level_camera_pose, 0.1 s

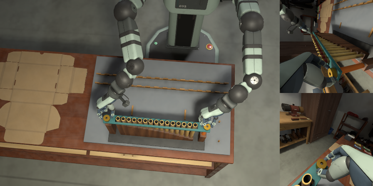R -211 1409 397, 5 87 -50, -99 0 -10, 14, tips 13 22 104, 12 59 106, 6 38 53, -8 36 47. L 204 1407 355, -4 84 -55, 100 0 -6, 16, tips 12 -18 105, 13 -56 105, 6 -38 52, -9 -36 47. Base. Camera 1664, -5 94 33, 100 5 0
R447852349505587450401500490014t500500500i500500500m500500500r500500500 L551852339496584445600500494016t500500500i500500500m500500500r500500500 B500500500

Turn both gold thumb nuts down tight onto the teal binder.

R447852349517591463409500459016t500498500i500499499r500499501 L551852338512589457596500527016t500500499i500498500r500501500
